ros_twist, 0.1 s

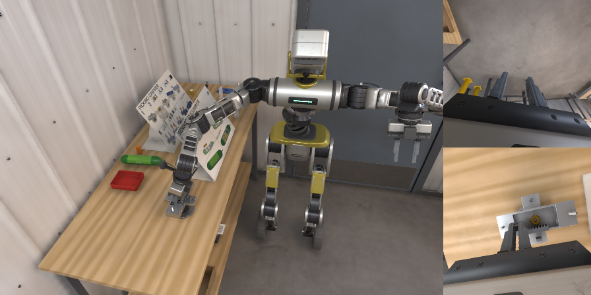R 546 -441 961, 0 -35 -94, -100 0 0, 7. L 426 332 1182, 31 9 -95, 10 99 13, 39. Base. Camera 1282 7 1883, -73 -24 -63, -25 97 -7

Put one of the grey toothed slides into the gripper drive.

right_twist: {linear: {x: -0.007, y: -0.008, z: 0.000}, angular: {x: 0.00, y: 0.00, z: 0.00}}
right_gripper: {position: 0.000}
left_twist: {linear: {x: 0.000, y: 0.000, z: 0.000}, angular: {x: 0.00, y: 0.00, z: 0.00}}
left_gripper: {position: 0.039}
cmd_vel: {linear: {x: 0.000, y: 0.000}, angular: {z: 0.00}}
